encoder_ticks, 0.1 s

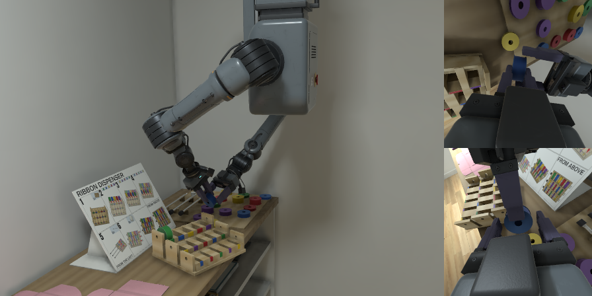R joints 4 65 -65 107 0 10 31, 318 -183 136, 41 74 -52, 88 -48 0, 76. L joints 57 2 -95 74 -54 -5 124, 330 -163 150, -25 -45 -85, -42 -75 52, 26. Torso joints 761. Base. Camera -230 1409 677, 29 -94 -20, -96 -29 -3
2091,2787,1311,3261,2043,2157,2400,76,2695,2074,965,2895,1431,1995,3460,26,761,0,0,2048

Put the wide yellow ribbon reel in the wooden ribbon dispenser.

2085,2844,1319,3318,2028,2105,2431,76,2706,2086,966,2912,1415,1976,3475,0,761,0,0,2048
